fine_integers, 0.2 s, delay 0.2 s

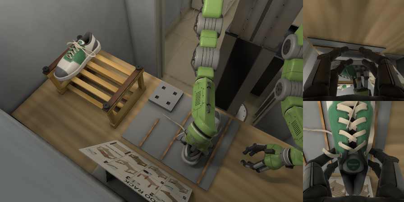R 548 18 102, -13 -1 -99, 1 100 -1, 70, tips 19 -46 147, 18 40 146, -18 41 146, -18 -44 146. L 478 224 106, 10 -56 -82, 98 18 0, 23, tips 18 19 146, 18 -19 146, -18 -8 147, -18 31 147. Base. Camera 880 50 1024, -39 -30 -87, -55 84 -4
54826,1777,10185,-148,-30162,105,7042,1872,-4645,14666,1842,3997,14645,-1842,4120,14635,-1842,-4408,14640,47835,22418,10635,16838,20170,-5258,2290,1806,1945,14634,1842,-1945,14620,-1842,-788,14676,-1842,3097,14653,0,0,0

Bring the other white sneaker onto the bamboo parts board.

54699,2686,8193,-272,-30143,-19,5543,1872,-1474,14070,1842,-501,13143,-1842,-378,13231,-1842,379,13139,47801,22407,10646,16839,20169,-5260,2266,1806,1954,14633,1842,-1956,14615,-1842,-716,14597,-1842,3132,14640,-3,-9,-2
